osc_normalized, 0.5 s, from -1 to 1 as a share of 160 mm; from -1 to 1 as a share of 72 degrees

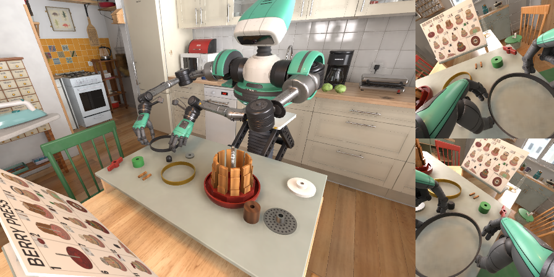R 502 -324 149, -11 23 -97, 90 44 -1, 41, tips 14 18 124, 24 75 125, 6 74 125, -10 40 66, -21 39 60. L 441 -182 145, 9 -24 -97, -93 -37 1, 42, tips 14 -18 125, 24 -75 125, 6 -77 127, -10 -40 66, -21 -39 60. Base. Camera 902 508 595, -62 -64 -45, -71 71 -3

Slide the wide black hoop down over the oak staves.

[-0.024, 0.566, 0.323, 0.001, -0.002, -0.038, 0.45, -0.009, 0.060, -0.009, -0.008, -0.024, 0.003, 0.000, -0.032, -0.007, 0.000, 0.000, -0.019, 0.005, 0.000, -0.019, 0.034, 0.586, 0.323, 0.001, -0.001, -0.042, 0.21, 0.006, -0.002, -0.008, 0.000, 0.000, 0.000, 0.000, 0.008, -0.005, 0.000, 0.000, 0.000, 0.000, 0.000, 0.000, 0.000, 0.000, 0.000]
